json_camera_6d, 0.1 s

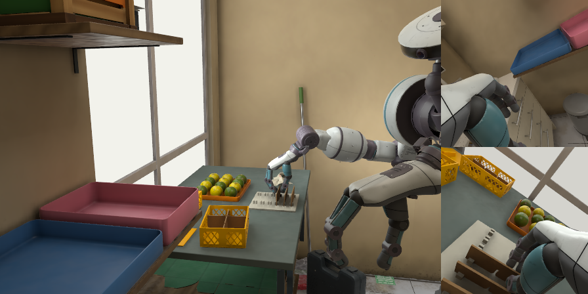R 249 177 1764, 2 98 19, -97 -3 25, 12, tips 22 42 153, 34 74 154, 10 74 154. L 227 172 659, -18 97 15, 97 15 21, 59, tips 21 -18 154, 34 -97 155, 9 -98 155. Base. Camera 574, -2 -98 -19
{"right": {"position": [0.249, 0.177, 1.764], "rotation": [-0.255, 0.194, -0.947, -0.967, -0.027, 0.255], "gripper": 0.012, "thumb": [0.022, 0.042, 0.153], "index": [0.034, 0.074, 0.154], "middle": [0.010, 0.074, 0.154]}, "left": {"position": [0.227, 0.172, 0.659], "rotation": [-0.184, -0.181, 0.966, 0.966, 0.151, 0.212], "gripper": 0.059, "thumb": [0.021, -0.018, 0.154], "index": [0.034, -0.097, 0.155], "middle": [0.009, -0.098, 0.155]}, "base": [0.000, 0.000, 0.000]}

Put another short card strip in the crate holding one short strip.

{"right": {"position": [0.249, 0.177, 1.764], "rotation": [-0.255, 0.194, -0.947, -0.967, -0.027, 0.255], "gripper": 0.013, "thumb": [0.022, 0.042, 0.153], "index": [0.034, 0.075, 0.154], "middle": [0.010, 0.075, 0.154]}, "left": {"position": [0.227, 0.172, 0.659], "rotation": [-0.184, -0.181, 0.966, 0.966, 0.151, 0.212], "gripper": 0.060, "thumb": [0.021, -0.018, 0.154], "index": [0.034, -0.098, 0.155], "middle": [0.009, -0.098, 0.155]}, "base": [0.000, 0.000, 0.000]}
